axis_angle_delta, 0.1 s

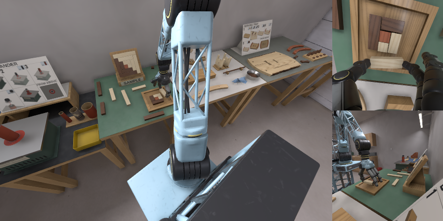R 576 -278 67, 4 -1 -100, 99 -14 4, 84, tips 0 -57 176, 30 98 175, 0 50 178, -30 95 176. Base. Camera -1 157 749, 48 -38 -79, -62 -78 0

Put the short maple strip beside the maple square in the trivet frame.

position: -1.5 0.8 -0.4; rotation: 0.04 0.07 -1.00 6.4; gripper: 6.9; thumb: 0.0 1.3 -0.1; index: 0.0 0.0 0.0; middle: 0.0 -2.0 -0.2; ring: 0.0 0.0 0.0
base: 0.0 0.0 0.0
